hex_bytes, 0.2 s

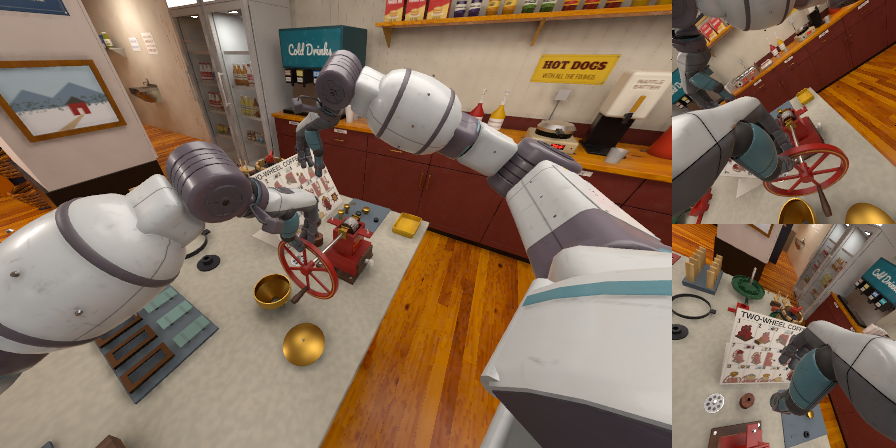R -70 268 636, 0 100 0, -51 0 86, 56, tips 21 20 153, 34 96 155, 9 96 154. L -72 339 385, 7 99 13, -52 15 -84, 6, tips 21 -41 153, 32 -67 154, 9 -68 154. Base. Head -41 37. Camera 602, 0 61 79, 100 0 0

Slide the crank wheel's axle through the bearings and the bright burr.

8008008008008008008868008008008008008008008008008157C480D7FA8007E4FFF800800800800800800800800800800800800800800
